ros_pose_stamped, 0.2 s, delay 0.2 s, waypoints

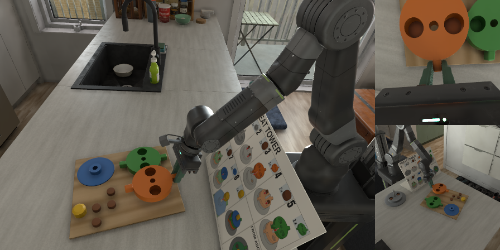R 563 58 69, 29 10 -95, 32 -95 -1, 17. Base. Camera 559 536 697, -3 -76 -65, -100 0 5
pose: {position: {x: 0.5631, y: 0.0575, z: 0.0685}, orientation: {x: -0.975, y: -0.159, z: -0.153, w: 0.028}}
gripper: {position: 0.0174}
base: {forward: 0.0000, left: 0.0000, turn_left: 0.000}

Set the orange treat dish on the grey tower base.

pose: {position: {x: 0.5361, y: -0.0241, z: 0.1097}, orientation: {x: -0.969, y: -0.193, z: -0.152, w: 0.033}}
gripper: {position: 0.0000}
base: {forward: 0.0001, left: 0.0003, turn_left: 0.000}
